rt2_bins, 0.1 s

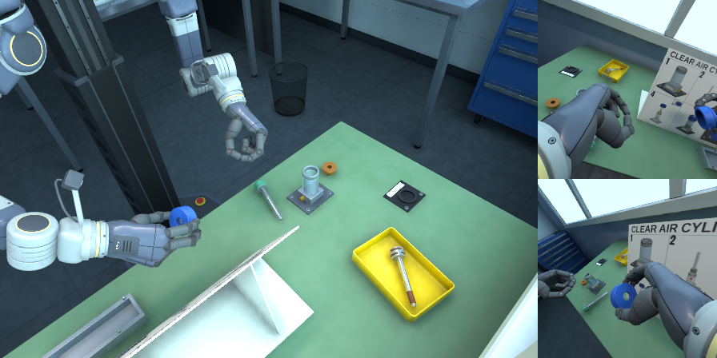R 505 -217 200, -15 80 -58, 98 18 0, 46, tips 15 15 124, 24 76 125, 7 77 125, -10 43 56, -22 42 51. L 479 -17 178, 24 -75 -62, -94 -33 4, 0, tips 17 -38 106, 19 -51 107, 7 -44 68, -10 -41 61, -21 -40 55. Base. Camera 925 -411 751, -46 50 -73, 78 62 -7

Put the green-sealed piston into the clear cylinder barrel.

0 128 128 128 128 128 128 171 128 128 128 128 128 128 128 128 128 128 128 128 128 128 128 131 131 125 141 138 139 228 128 131 128 128 124 128 128 128 129 128 128 129 128 128 129 128 128 128
